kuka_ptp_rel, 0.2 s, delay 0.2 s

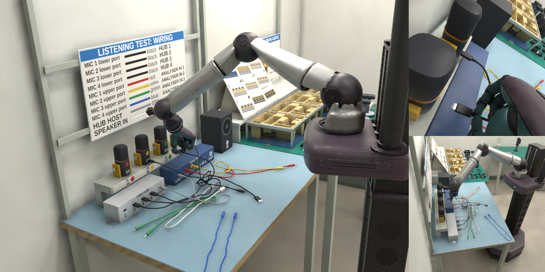R joints 26 72 38 67 107 -76 -35, 629 -165 107, 12 3 -99, -41 -91 -8, 0, tips 17 38 105, 19 52 107, 7 45 63, -10 43 56, -22 42 51. Torso joints 776. Base. Camera 123 1210 729, 26 -90 -35, -96 -27 -4

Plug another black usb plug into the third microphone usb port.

PTP_REL {A1 -0.08, A2 0.08, A3 -0.01, A4 -0.08, A5 0.00, A6 0.00, A7 0.03}
